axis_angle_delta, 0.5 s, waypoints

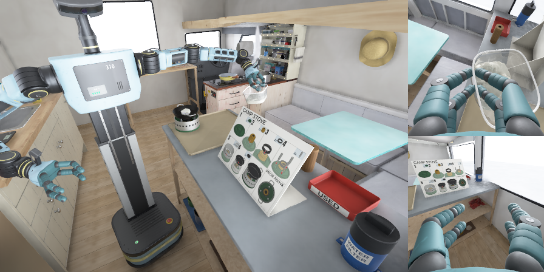R 393 -229 222, 68 68 -26, 71 -71 0, 74, tips 18 -27 131, 19 63 131, -19 63 131, -19 -27 131. L 334 772 287, 71 -1 -70, 9 -99 11, 0, tips 20 5 127, 19 -10 130, -19 -8 132, -19 7 132. Base. Camera 1039 -164 637, -70 50 -51, 61 79 -6

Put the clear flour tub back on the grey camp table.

right position: 1.0 0.1 -0.4; rotation: -0.16 0.99 0.03 0.5; gripper: 7.4; thumb: 0.0 0.0 0.0; index: 0.0 0.0 0.0; middle: 0.0 0.0 0.0; ring: 0.0 0.0 0.0
left position: 1.1 0.1 -0.4; rotation: -0.98 0.20 -0.02 0.6; thumb: 0.0 -0.5 -0.2; index: 0.0 0.8 -0.3; middle: 0.0 1.2 -0.6; ring: 0.0 -1.1 -0.5
base: 10.5 0.9 -9.0
